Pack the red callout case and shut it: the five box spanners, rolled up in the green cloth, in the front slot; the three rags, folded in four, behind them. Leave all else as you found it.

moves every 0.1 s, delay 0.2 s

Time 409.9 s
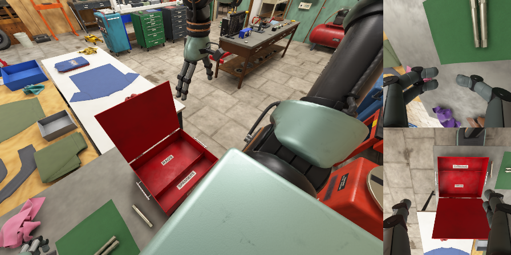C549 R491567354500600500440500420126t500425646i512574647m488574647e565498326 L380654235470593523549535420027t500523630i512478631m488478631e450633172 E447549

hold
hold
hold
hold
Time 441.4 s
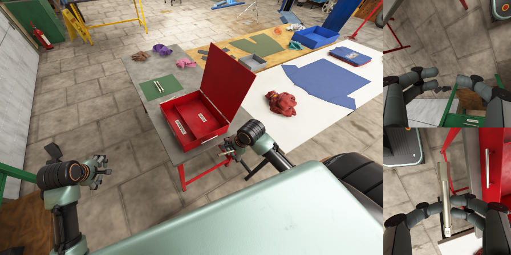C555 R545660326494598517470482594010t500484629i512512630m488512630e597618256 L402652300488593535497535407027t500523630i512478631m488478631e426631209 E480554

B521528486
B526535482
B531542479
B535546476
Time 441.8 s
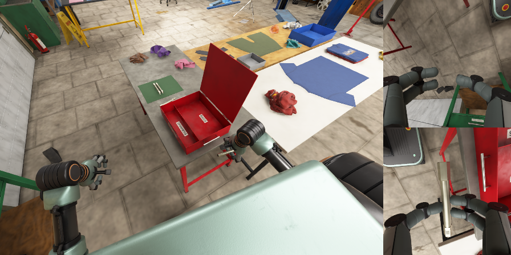C555 R544660326494598517470482594010t500484629i512512630m488512630e595619255 L401652300487593535497535406027t500523630i512478631m488478631e424631209 E480554

B538549474
B540551473
B542553472
B542553472
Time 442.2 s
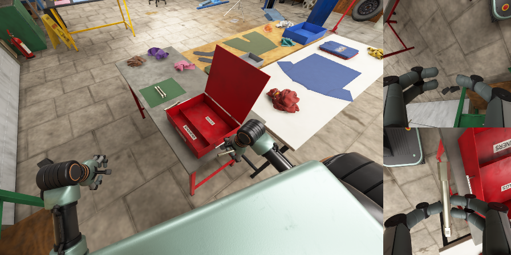C555 R545660326494598517470482594010t500484629i512512630m488512630e596618256 L401652300487593535497535406027t500523630i512478631m488478631e425631209 E480554

B542553471
B539550473
B535545476
B533543477
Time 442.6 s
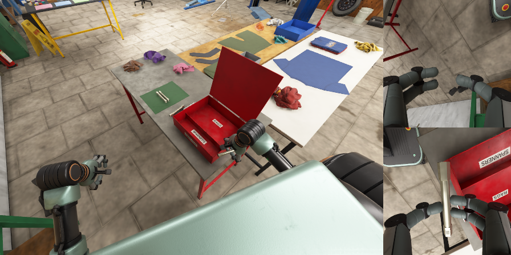C555 R546660326494598517470482594010t500484629i512512630m488512630e599618255 L402653300488593535497535406027t500523630i512478631m488478631e428631209 E480554

B527536481
B522530484
B517522488
Rt500504497i500498500m500498500 B511515492
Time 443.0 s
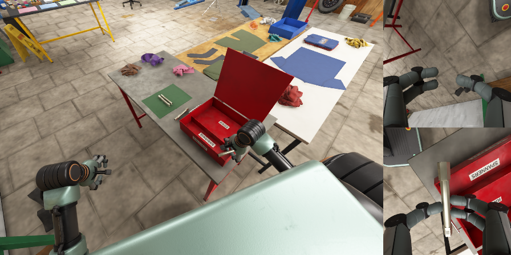C555 R546660326494598517470482594010t500484629i512512630m488512630e598618255 L402653299488593535497535406027t500523630i512478631m488478631e427631208 E480554

B505507497
B504503499
B509503499
B517506497
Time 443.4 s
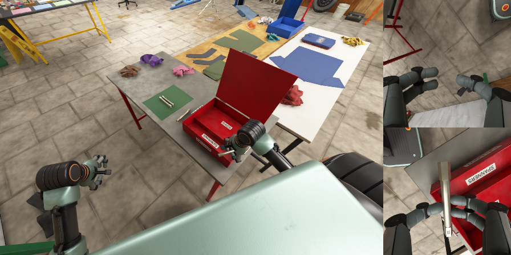C555 R545660326494598517470482594010t500485629i512513631m488513631e598618255 L402653299488593535497535406027t500523630i512478631m488478631e427631208 E480554

B526509496
B534512495
B541515495
B547517493
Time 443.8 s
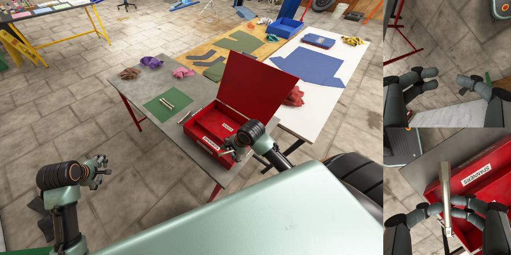C555 R545660327494598517470482594010t500485629i512513631m488513631e596618256 L401652300487593536497535407027t500523630i512478631m488478631e425631210 E480554

B552518492
B556520492
B559521492
B564522490
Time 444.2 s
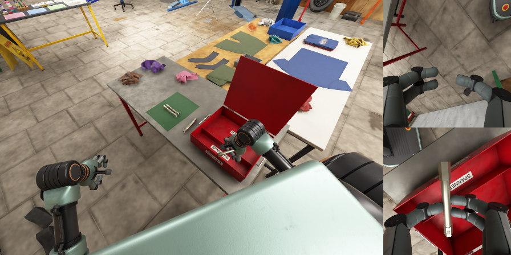C555 R545660326494598517470482594010t500485629i512513631m488513631e597618255 L402653300488593535497535406027t500523630i512478631m488478631e426631209 E480554

Rt500503498i500497498m500497498 B566523490
B567524490
B567524490
B566523490
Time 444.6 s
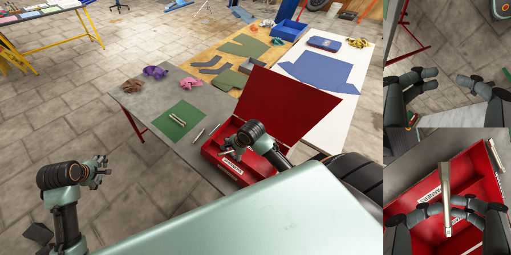C555 R545660326494598517470482594010t500485629i512512631m488512631e597618255 L402653300488593535497535406027t500523630i512478631m488478631e426631209 E480554

B563522491
B559521492
B556520492
B551518492
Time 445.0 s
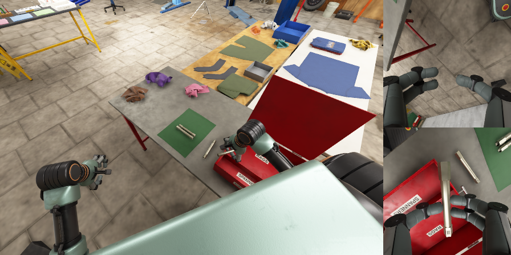C555 R545660326494598517470482594010t500485629i512512631m488512631e598618254 L402653299488593535497535406027t500523630i512478631m488478631e426631208 E480554

B546516493
B540514494
B533512495
B526509496
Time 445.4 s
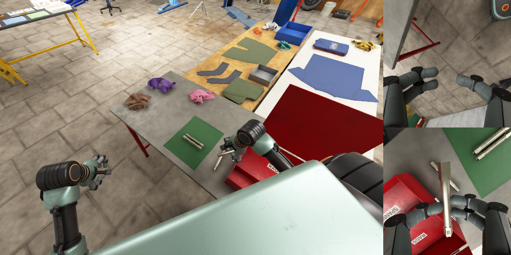C555 R545660325494598517470482594010t500485629i512512631m488512631e598618254 L402653299488593535497535406027t500523630i512478631m488478631e427631208 E480554

B518506497
B510504499
L502498497
hold
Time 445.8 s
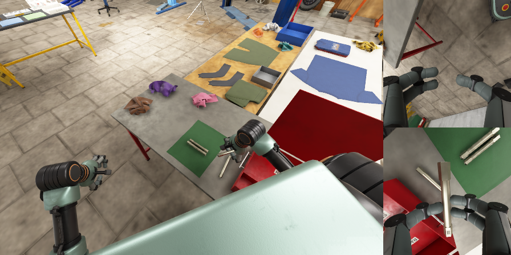C555 R545660325494598516470483594010t500485629i512512631m488512631e598618254 L402653299488593535497535406027t500523630i512478631m488478631e427631207 E480554

hold
hold
Rt500503499m500497498
hold
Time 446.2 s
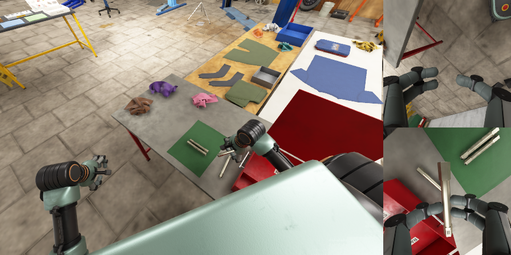C555 R545660326494598517470482594010t500485629i512512631m488512631e597618256 L402652300488593535497535406027t500523630i512478631m488478631e425631209 E480554

hold
hold
hold
hold
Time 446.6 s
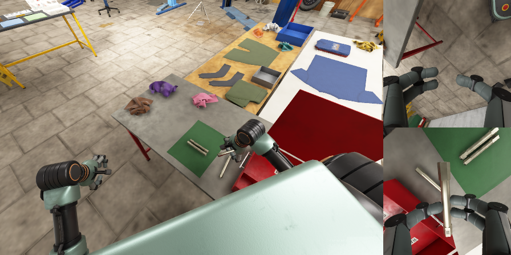C555 R545660326494598517470482594010t500484629i512512631m488512631e597618255 L402653300488593535497535406027t500523630i512478631m488478631e426631208 E480554

hold
hold
hold
hold
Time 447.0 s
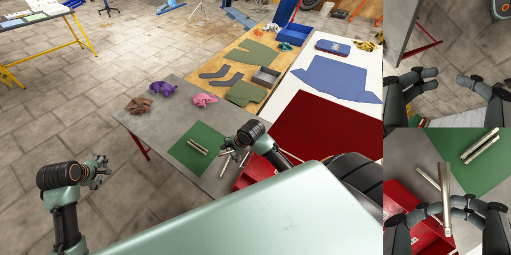C555 R545660326494598517470482594010t500484629i512512631m488512631e597618255 L402653300488593535497535406027t500523630i512478631m488478631e426631209 E480554

R497500503499503500500
R492501507499507500500
R487502511498511500500
R483504514497514500500
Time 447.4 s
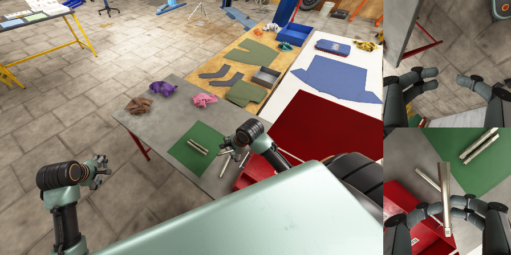C555 R543661328495599516475483595010t500484629i512512631m488512631e591622256 L402652300488593535497535406027t500523630i512478631m488478631e426631209 E480554

R482507515496515500500
R482509516496515500500
R483510516496515500500
R483510515497515500500
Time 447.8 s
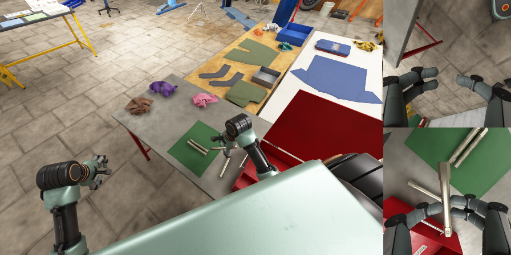C555 R536664334497599511496489599010t500484629i512512631m488512630e572630260 L402653300488593535497535406027t500523630i512478631m488478631e426631209 E480554

R483511515497515500500
R484513515497514500500
R483514516496515500500
R483515515496515500500
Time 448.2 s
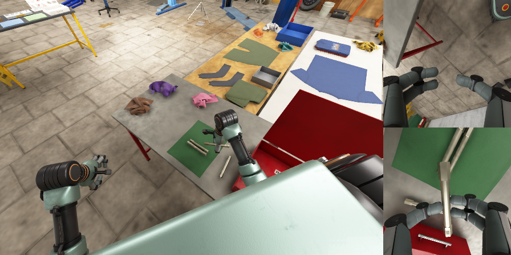C555 R529670342499600506518495598010t500484629i512512631m488512630e558631267 L402653300488593535497535406027t500523630i512478631m488478631e426631208 E480554

R484515515497515500500
R484516515498515500500
R484517515499514500500
R484519515500513500500
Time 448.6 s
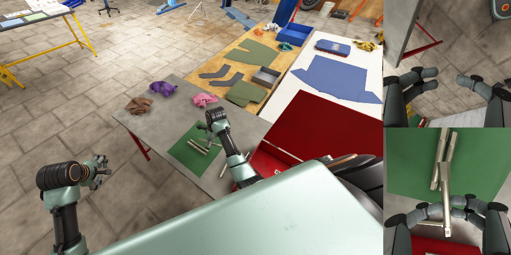C555 R522677348500600500540500592010t500484629i512512631m488512631e548630274 L402653299488593535497535406027t500523630i512478631m488478631e426631208 E480554

R485520513501512500500
R488519511501511500500
R491514508501508501500
R494509505501505501500
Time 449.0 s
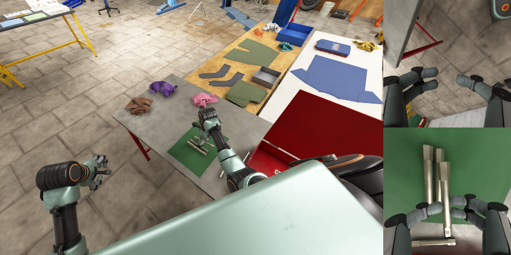C555 R515686355500600500556500583010t500484629i512512631m488512631e542628280 L402653299488593535497535406027t500523630i512478631m488478631e426631208 E480554

R498506502500503500500
R500504500
R500505500
R500506500
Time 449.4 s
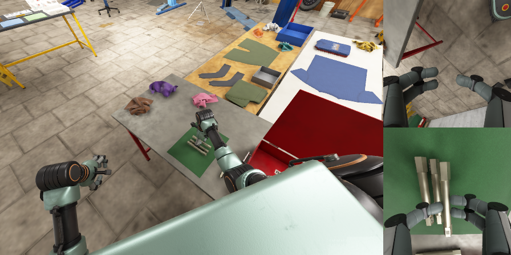C555 R513690356500600500561500579010t500484629i512512631m488512630e541627282 L402653299488593535497535406027t500523630i512478631m488478631e426631208 E480554

R500506500
R500505499
R500504499
R500502499
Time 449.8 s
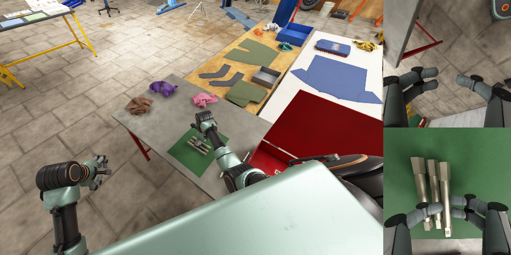C555 R513693357500600500561500579010t500484629i512512631m488512630e541627282 L402653299488593535497535406027t500523630i512478631m488478631e426631208 E480554

hold
R501500499
hold
hold
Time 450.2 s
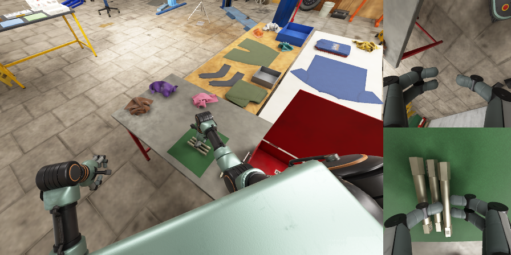C555 R513694357500600500561500579010t500484629i512512631m488512630e540627282 L402653299488593535497535406027t500523630i512478631m488478631e426631208 E480554

Ri500498499m500498499
Rt500501500i500499500m500499500
Rt500499500i500501500m500501500
Rt500497500i500502500m500502500
Rt500496500i500504500m500504500
Rt500494500i500508500m500508500
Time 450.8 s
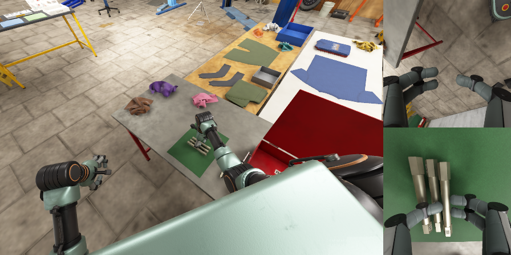C555 R513694357500600500561500579012t500483630i512513631m488513631e541627282 L402653299488593535497535406027t500523630i512478631m488478631e426631208 E480554

Rt500496500
Rm500504500
hold
hold
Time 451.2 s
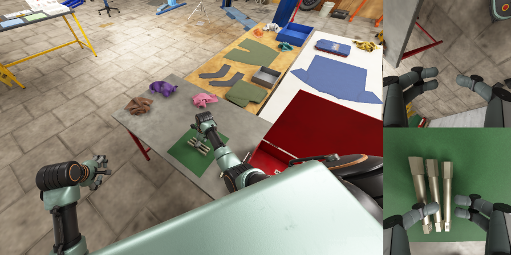C555 R513694357500600500561500579025t500478630i512520631m488520631e541627282 L402653299488593535497535406027t500523630i512478631m488478631e426631208 E480554

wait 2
R501489499
R501480498500499500500
R502479498500495500500
R503483497500491500500
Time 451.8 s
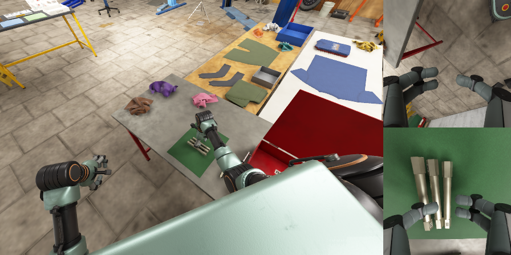C555 R513690356500600500560500580025t500478630i512521631m488520631e541627282 L402653299488593535497535406027t500523630i512478631m488478631e426631208 E480554

R505488496500487500500
R506492495500484500500
R506494493500482500500
R507494492500481500500
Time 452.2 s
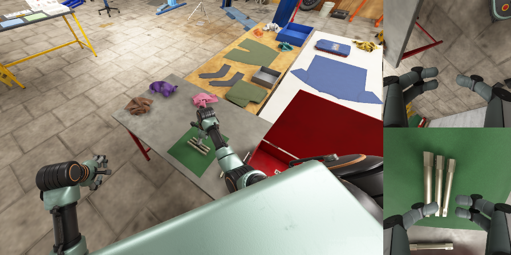C555 R515684355500600500545500589025t500478630i512521631m488520631e542628280 L402653299488593535497535406027t500523630i512478631m488478631e426631208 E480554

R508494491500482500500
R509495490500482500500
R509496489500482500500
R510496488500482500500
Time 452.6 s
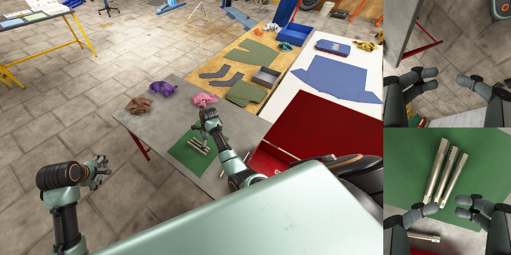C555 R518682352500600500518500598025t500478630i512521631m488520631e545629277 L402653299488593535497535406027t500523630i512478631m488478631e426631208 E480554

R511496487500482500500
R511497486500483500500
R511498486500482500500
R512498486500482500500
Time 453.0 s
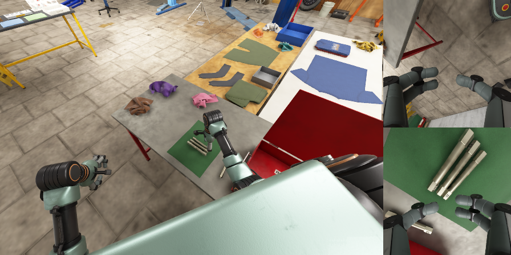C555 R522681346500600500491500600025t500478630i512521631m488520631e549631271 L402653299488593535497535406027t500523630i512478631m488478631e426631208 E480554

R513498485499483500500
R513498484499482500500
R513498484500482500500
R514498483500482500500
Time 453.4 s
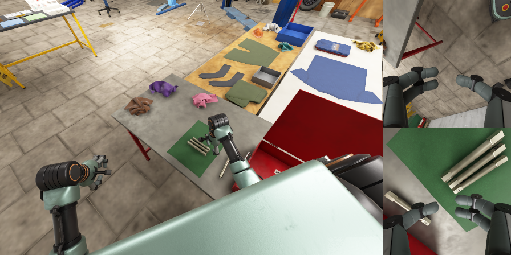C555 R528680340500600500465500594025t500478630i512521631m488520631e555631266 L402653300488593535497535406027t500523630i512478631m488478631e426631208 E480554

R514499483500482500500
R514499483500482500500
R514500482500483500500
R516501479500483500500
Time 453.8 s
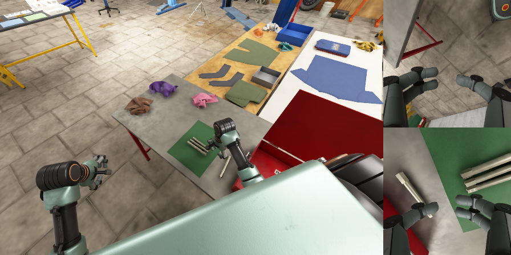C555 R533680333500600500440500580025t500478630i512521631m488520631e563631260 L402653300488593535497535406027t500523630i512478631m488478631e426631208 E480554

R518504476500482500500
R519506475500483500500
R517508479500485500500
R513509486500488500500
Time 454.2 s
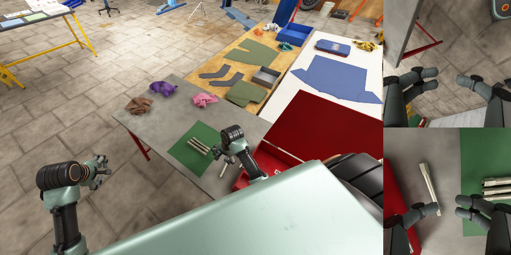C555 R541682324500600500422500562025t500478630i512521631m488520631e573629251 L402653300488593535497535406027t500523630i512478631m488478631e426631208 E480554

R508512492500493500500
R504513496
R502508498
hold
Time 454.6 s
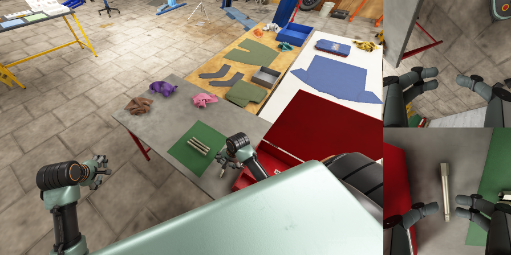C555 R544687320500600500415500552025t500478630i512521631m488520631e578627247 L402653300488593535497535406027t500523630i512478631m488478631e426631209 E480554

hold
hold
R501501499
R501504499
R501507499
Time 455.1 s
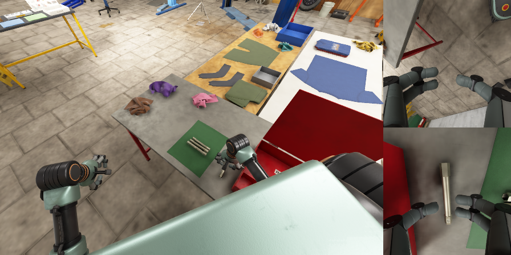C555 R545688320500600500415500553025t500478630i512521631m488520631e578627247 L402653300488593535497535406027t500523630i512478631m488478631e426631209 E480554

R501509499
R501510499
R501510499
R500510499500499500500
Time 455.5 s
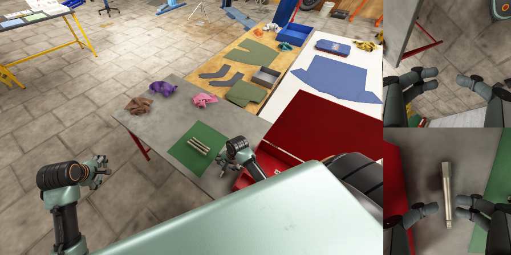C555 R545692320500600500415500553025t500478630i512521631m488520631e577628247 L402653300488593535497535406027t500523630i512478631m488478631e426631209 E480554

R500510499t500501500
R500509499
R501508499
R501505500
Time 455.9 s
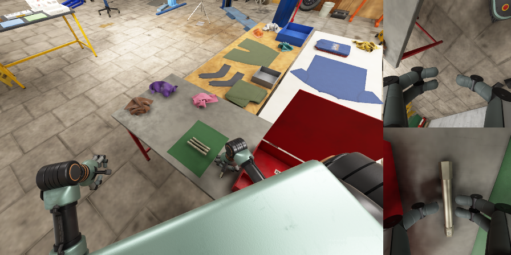C555 R545697319500600500414500552025t500479630i512521631m488520631e575628246 L402653300488593535497535406027t500523630i512478631m488478631e426631209 E480554

R500503499
R500501499
hold
Rm500501500
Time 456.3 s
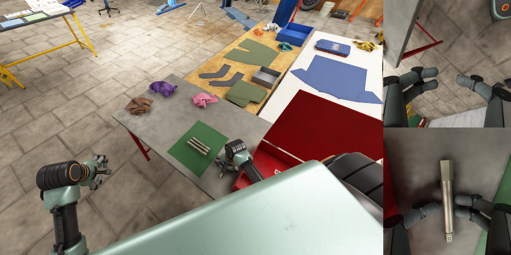C555 R545698320500600500414500552024t500479629i512521630m488520630e575628247 L402653300488593535497535406027t500523630i512478631m488478631e426631209 E480554

Rt500499500
Rt500504500i500496500m500496500
Ri500495500
Rt500504500m500495500
Rt500503500i500495500m500495500
Rt500499500i500499500m500499500
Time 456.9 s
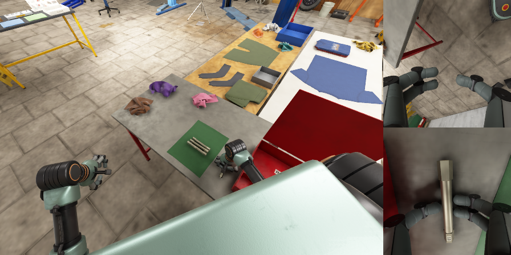C555 R545698320500600500414500552017t500482629i512517630m488517631e575628247 L402653300488593535497535406027t500523630i512478631m488478631e426631209 E480554

Rt500501499i500499499m500499499
Rt500502498i500499499
Rt500503498i500497499m500497499
Rt500503499
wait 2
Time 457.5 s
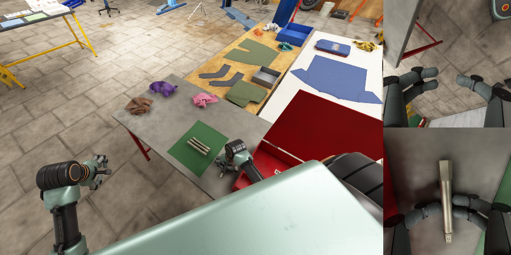C555 R545699320500600500414500552016t500482629i512516630m488516630e575628247 L402653300488593535497535406027t500523630i512478631m488478631e426631209 E480554

R500497499
R500495499
R500492499
R501490499
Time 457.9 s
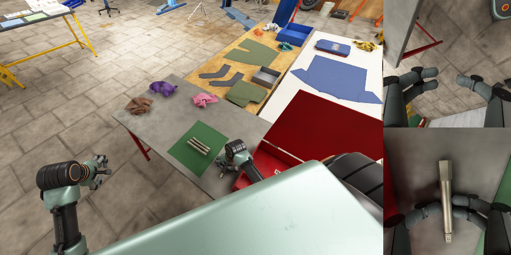C555 R545698320500600500414500552016t500482629i512515630m488515630e575628247 L402653300488593535497535406027t500523630i512478631m488478631e426631209 E480554

R501489499
R500490499
R500490499
R500490500
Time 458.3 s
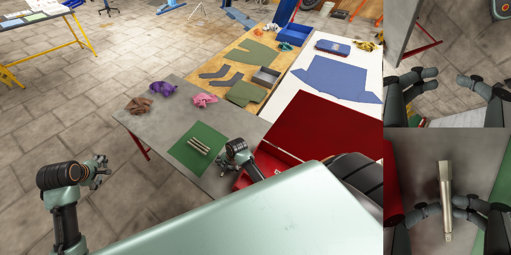C555 R545694319500600500415500552016t500482629i512515630m488515631e576628246 L402653300488593535497535406027t500523630i512478631m488478631e426631209 E480554

R500493500
R500497499
hold
hold
